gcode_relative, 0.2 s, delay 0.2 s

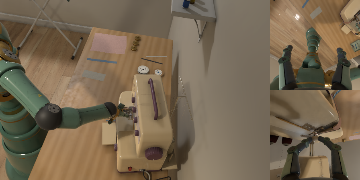R 408 -429 158, 61 12 -78, -21 98 -2, 9, tips 0 -10 96, 0 10 97. L 358 -14 566, 0 0 -100, 0 -100 0, 83, tips 0 50 96, 0 -49 97. Camera 6 -888 1069, 45 46 -77, 79 -61 10

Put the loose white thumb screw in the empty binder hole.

T1 G91 G1 X3.3 Y-1.3 Z-2.6 A0.0 B0.0 C0.0 S0.0
